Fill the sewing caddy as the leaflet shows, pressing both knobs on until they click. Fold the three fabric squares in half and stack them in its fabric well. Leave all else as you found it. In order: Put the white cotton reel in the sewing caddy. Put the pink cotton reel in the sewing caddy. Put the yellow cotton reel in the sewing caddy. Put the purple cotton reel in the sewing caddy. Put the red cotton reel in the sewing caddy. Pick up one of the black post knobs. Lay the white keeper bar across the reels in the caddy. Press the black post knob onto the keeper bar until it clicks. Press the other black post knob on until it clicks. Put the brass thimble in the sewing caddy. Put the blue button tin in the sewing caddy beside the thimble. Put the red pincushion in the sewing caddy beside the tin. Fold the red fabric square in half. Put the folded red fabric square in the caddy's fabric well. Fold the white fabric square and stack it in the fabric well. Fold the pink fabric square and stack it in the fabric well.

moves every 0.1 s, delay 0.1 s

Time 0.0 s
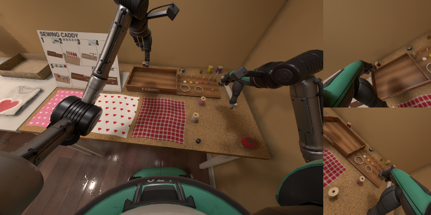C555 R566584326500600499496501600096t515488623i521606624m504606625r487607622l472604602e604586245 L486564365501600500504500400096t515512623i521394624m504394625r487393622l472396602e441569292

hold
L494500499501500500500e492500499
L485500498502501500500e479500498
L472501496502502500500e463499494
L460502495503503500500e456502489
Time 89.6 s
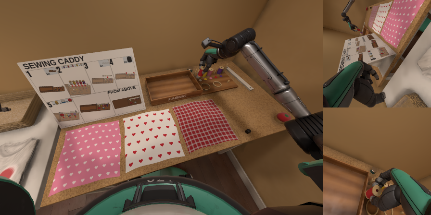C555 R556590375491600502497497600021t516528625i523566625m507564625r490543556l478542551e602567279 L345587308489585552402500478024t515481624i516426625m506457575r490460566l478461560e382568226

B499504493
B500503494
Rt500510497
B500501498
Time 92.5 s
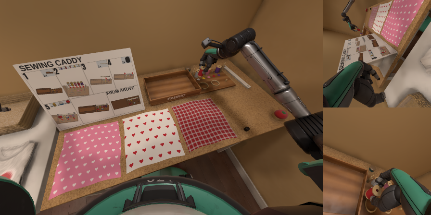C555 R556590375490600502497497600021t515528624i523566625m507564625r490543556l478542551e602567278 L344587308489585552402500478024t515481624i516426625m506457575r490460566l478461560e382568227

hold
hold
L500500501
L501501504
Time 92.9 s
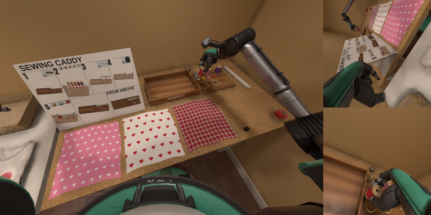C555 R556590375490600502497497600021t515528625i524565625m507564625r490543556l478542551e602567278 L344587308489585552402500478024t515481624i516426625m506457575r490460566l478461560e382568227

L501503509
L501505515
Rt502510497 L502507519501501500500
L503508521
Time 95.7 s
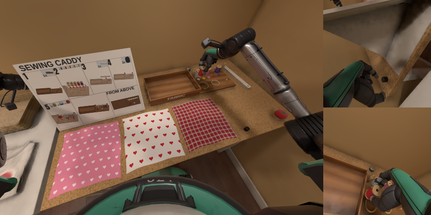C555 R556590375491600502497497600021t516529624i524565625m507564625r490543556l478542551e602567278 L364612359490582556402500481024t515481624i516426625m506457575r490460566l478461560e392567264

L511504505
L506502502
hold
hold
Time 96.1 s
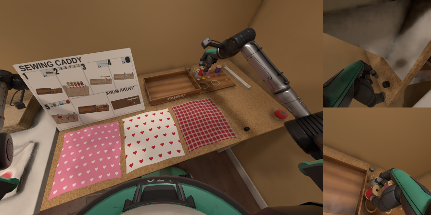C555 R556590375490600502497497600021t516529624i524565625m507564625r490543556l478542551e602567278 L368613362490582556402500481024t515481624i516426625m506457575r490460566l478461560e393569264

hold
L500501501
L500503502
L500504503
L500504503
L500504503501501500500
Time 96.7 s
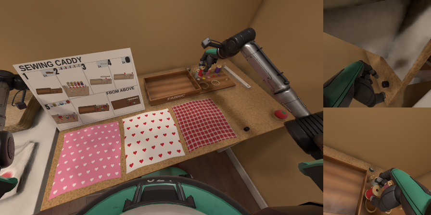C555 R556590375490600502497497600021t516529624i524565625m507564625r490543556l478542551e602567278 L368614362490582556402501481024t515481624i516426625m506457575r490460566l478461560e394569266

L500504503
L500504502
L500503501
L500504500
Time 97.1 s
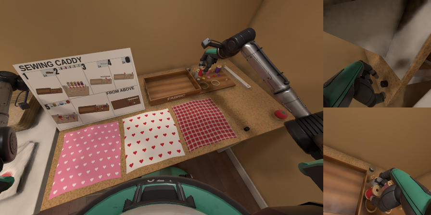C555 R556590375491600502497497600021t516529624i524565625m507564625r490543556l478542551e602567278 L368616364491582557402501482024t515481624i516426625m506457575r490460566l478461560e395567268

L500505500
L500505500
L500504500
L500504500
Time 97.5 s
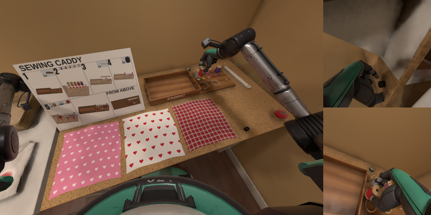C555 R556590375491600502497497600021t516529624i524565625m507564625r490543556l478542551e602567278 L368618364490582557402501482024t515481624i516426625m506457575r490460566l478461560e395567269

L500504500
L500503500
hold
hold
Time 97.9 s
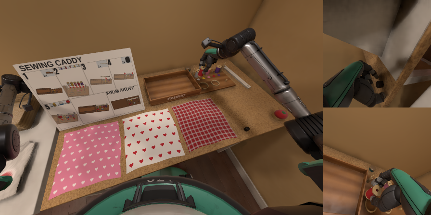C555 R556590375490600502497497600021t516529624i524565625m507564625r490543556l478542551e602567278 L368620364490582557402501482024t515481624i516426625m506457575r490460566l478461560e396567269

hold
Lt500495500i500504500
hold
Lt500495500
Lt500496500i500504500
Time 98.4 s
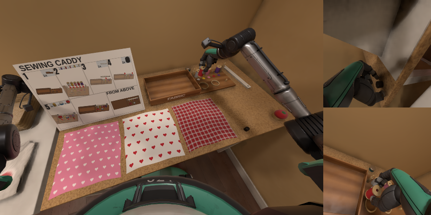C555 R556590375490600502497497600021t516529624i524565625m507564625r490543556l478542551e602567278 L368620364490582557402501482019t515477624i516429625m506457575r490460566l478461560e396567269

Lt500496500i500504500
Rt501510498m499495498 Lt500496500i500504500
Lt500496500i500505500
Lt500496500i500505500
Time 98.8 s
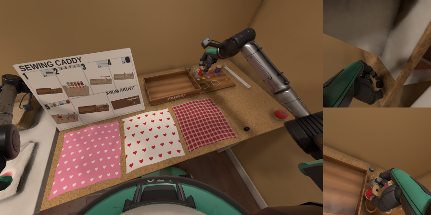C555 R556590375490600502497497600021t516529624i524565625m506564625r490543556l478542551e602567278 L368620364490582557402501482013t515472624i516432625m506457575r490460566l478461560e396567269

Lt500496500i500505500
Lt500496500i500506500
L500499500t499496500i500506500
Lt500499499i500503499
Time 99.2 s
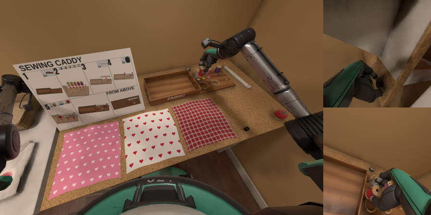C555 R556590375490600502497497600021t516529625i524565625m506564625r490543556l478542551e602567278 L368620364490582557402501482007t515468625i515437626m506457575r490460566l478461560e396567269

Lt501494498i501507498m500500499l501500499
Lt502489496i502510496m500500497r500500497l501500497
Lt501492498i501506498
Lm500500497r500500497l501500497
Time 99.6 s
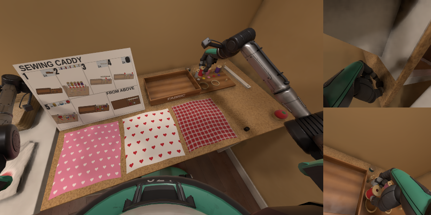C555 R556590375490600502497497600021t516529625i524565625m506564625r490543556l478542551e602567278 L368620364490582557402501482005t515468624i516439625m506456573r490460564l479461558e396567269

Lt500494499m500500497r500500497l501500497
Lm500500497
hold
Lt501493498m500500497r500499498l500499498
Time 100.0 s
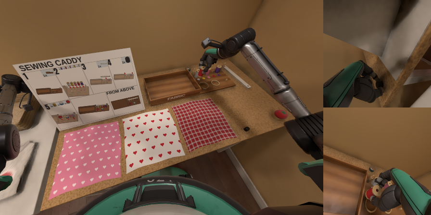C555 R556590375490600502497497600021t516529625i524565625m506564625r490543556l478542551e602567278 L368620364490582557402501482006t515468624i516439625m506456569r490460561l479461555e396567269

hold
hold
L500494499m500500498r499499499l500499499
L500487498
L497482495500499499500
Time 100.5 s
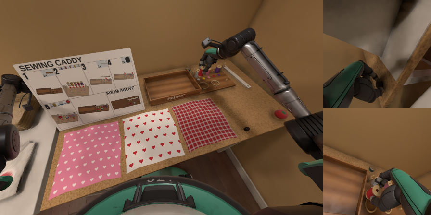C555 R556590375490600502497497600021t516529625i524565625m506564625r490543556l478542551e602567278 L368619364490582557402501482006t515468624i516438625m507456567r490459559l479460553e395567269

L492481492499499499500
L486482490
L482484488
L481486486
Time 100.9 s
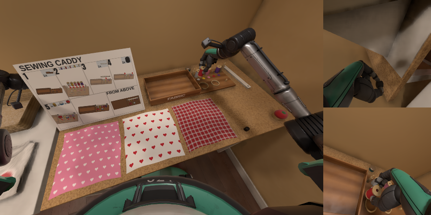C555 R556590375490600502497497600021t516529625i524565625m506564625r490543556l478542551e602567278 L365612361490582556402501481006t515468624i516438625m507456566r490459559l478459553e393567266

L482487485
L483487483
L483487482
L484487481
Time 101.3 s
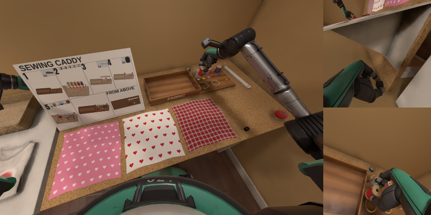C555 R556590375490600502497497600021t516529625i524565625m506564625r490543556l478542551e602567278 L357606354491582556402501481006t515468624i516438625m507456566r490459559l478459553e389564262

L485486481
L487487480
L489488479e490497481
L493490478500499500500
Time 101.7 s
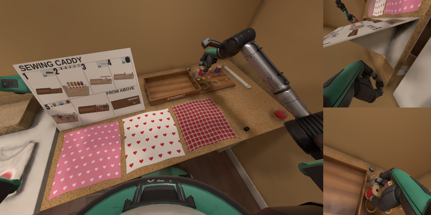C555 R556590375490600502497497600021t516529625i524565625m506564625r490543556l478542551e602567278 L351600346490582556402501481006t515468624i516438625m507456566r490459559l478459553e385563257

L497491477500498500500t501493498r500499499
L500491475500498500500t501491498i501508498m500499499l500500499
L502491474500498500500t501490497i501509497m500499498r500499498
L504492474500498500500t502489497i502511497r500499498
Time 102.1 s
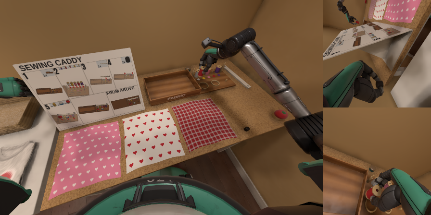C555 R556590375490600502497497600021t516529625i524565625m506564625r490543556l478542551e602567278 L349596336489582556402501479006t515468624i516438625m507456565r490458558l478459553e382564245

L504492474500498499500t502487496i502512496m500500498l500499499
L504491474500498499500t502486496i502513496r500499499
Rt500510498i498494499m501496499 L504492474500498500500
L504492474499498500500
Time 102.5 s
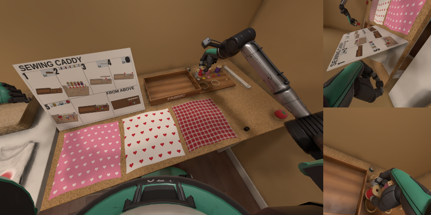C555 R556590375490600502497497600021t516529625i524565625m506564625r490543556l478542551e602567278 L350592325487582556403501476005t516467624i516439625m507455563r490457556l478458551e382568232

L504492474499497499500
L504491474
L504492474500498500500
L506493476500498500500
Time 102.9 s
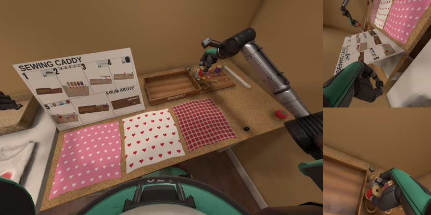C555 R556590375490600502497497600021t515528625i523565625m507564626r490543556l478542551e602567278 L352589314485582555404501472005t516467624i515438625m507455563r490457556l478458551e385573223

L509494479499497500500
L514494482499496500500
L518495486500494500500t501489496i502512496
L522497489500493500500t501490497i502510497e515512482
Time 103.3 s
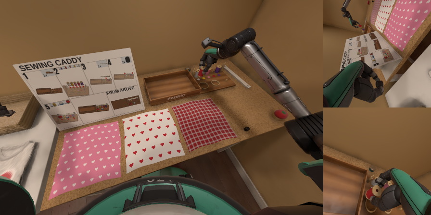C555 R556590375490600502497497600021t515528625i523565625m507564626r490543556l478542551e602567278 L356586304482582554405501468005t516467624i515438625m507455563r490457556l478458551e390577216

L526497492500493499500t500492497i501509497
L527498493500493499500t500494499i500506499
L527498494500493500500m500500501r500500501l501501501
L527498493500493500500t501494498m500500502
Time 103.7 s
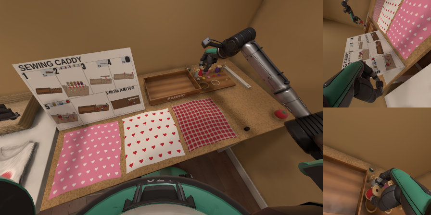C555 R556590375490600502497497600021t515528625i523565625m507564626r490543556l478542551e602567278 L366585300477582552409501458006t515468624i515438625m507455563r490457556l478458551e397582209

L527498493500493500500i501506498r500501501
L527498493500493499500
L528497493500493499500
L527497493500493500500
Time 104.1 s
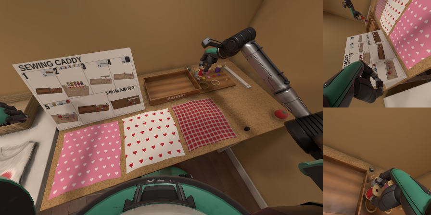C555 R556590375491600502497497600021t515528625i523565625m507564626r490543556l478542551e602567278 L378584297471582549414501448006t516468624i515438626m507455564r490458557l478459552e405587203

L526498494500493500500
L521498495500495499500
L516499496500497499500
L508500498500498500500
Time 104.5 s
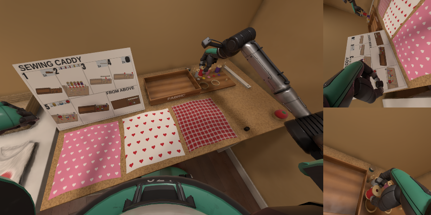C555 R556590375490600502497497600021t515528625i523565625m507564626r490543556l478542551e602567278 L388583294467582546420501440006t516468624i515438625m507455565r490458557l478459552e412589199

hold
hold
hold
B500495503
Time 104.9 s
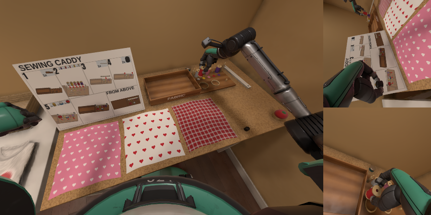C555 R556590375490600502497497600021t515528625i523565625m507564626r490543556l478542551e602567278 L390583294466582545421501439006t516468624i515438625m507455565r490458557l478459552e414590198

B499487507
B498477512
B497469517
B497461522
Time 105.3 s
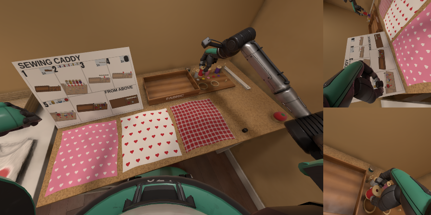C555 R556590375491600502497497600021t515528625i523565625m507564626r490543556l478542551e601567278 L391584294466583545421501439006t516468624i515438625m507455565r490458557l478459552e412590198

B497454525
L501499500 B497449528
B496446530
B496445531
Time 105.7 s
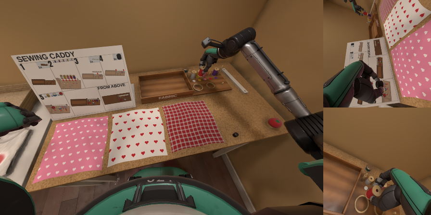C555 R556590375491600502497497600021t515528625i523565625m507564626r490543556l478542551e600567277 L390583294466583545421501439006t516468624i515438625m507455565r490458557l478459552e411590199

B497445530
B497446529
B496449528
B497455525
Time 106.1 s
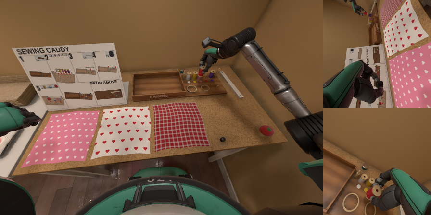C555 R556590375490600502497497600021t515528625i523565625m507564626r490543556l478542551e600567277 L390583294466582545421501439006t516468624i515438625m507455565r490458557l478459552e410590199

B497462521
B498469517
B498478512
B499488507
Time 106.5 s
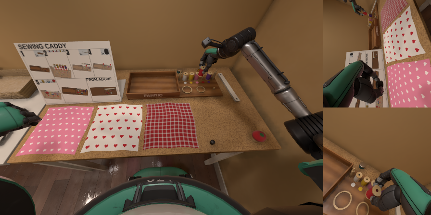C555 R556590375490599502497497600021t515528625i523565625m507564626r490543556l478542551e600567278 L390583294466582545421501439006t516468624i515438625m507455565r490458557l478459552e412590198

hold
hold
Ri500495498
hold
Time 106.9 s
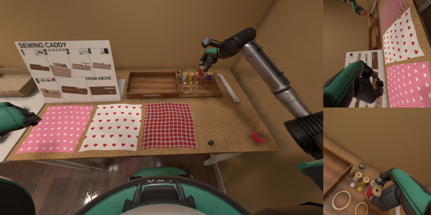C555 R556590375491600502497497600021t515528625i523565625m507564626r490543556l478542551e602567278 L390583294466583545421501439006t516468624i515438625m507455565r490458557l478459552e414590198

hold
hold
hold
hold
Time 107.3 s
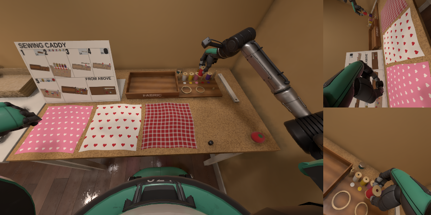C555 R556590375490600502497497600021t515529625i524565625m507564626r490543556l478542551e602567278 L390583294466582545421501439006t516468624i515438625m507455565r490458557l478459552e413590198

hold
hold
hold
hold
hold
